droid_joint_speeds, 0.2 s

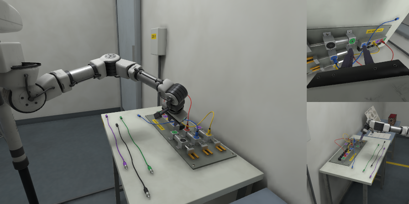R joints -28 104 103 96 -73 -100 -84, 812 -40 976, 28 55 -79, -40 81 43, 28. Torso joints 675. Base. Camera 430 -699 1335, 37 87 -33, 92 -39 1

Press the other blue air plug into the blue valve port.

[-0.55, 0.14, -0.14, 0.45, -0.36, -0.13, 1.06, 0.74, 0.000, 0.000, 0.000, 0.00]
